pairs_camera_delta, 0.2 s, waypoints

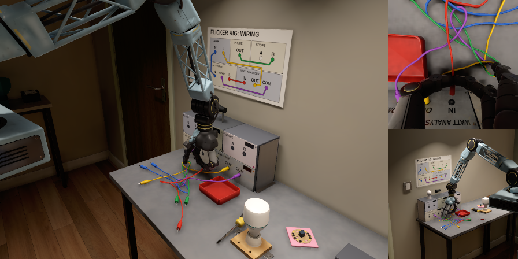R 42 157 1122, 0 91 42, -61 -33 72, 0, tips 0 -11 159, 30 95 176, 0 8 161, -30 95 176. Base. Camera 620, -1 -92 -38

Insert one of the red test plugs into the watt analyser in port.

position x=+9 y=+5 z=+9 rotation rx=+0.3 ry=+0.1 rz=-0.3 thumb thumb_x=+0 thumb_y=+19 thumb_z=-14 index index_x=+0 index_y=+0 index_z=+0 middle middle_x=+0 middle_y=-29 middle_z=-23 ring ring_x=+0 ring_y=-1 ring_z=+0 | base forward=+0 left=+0 turn_left=+0.0
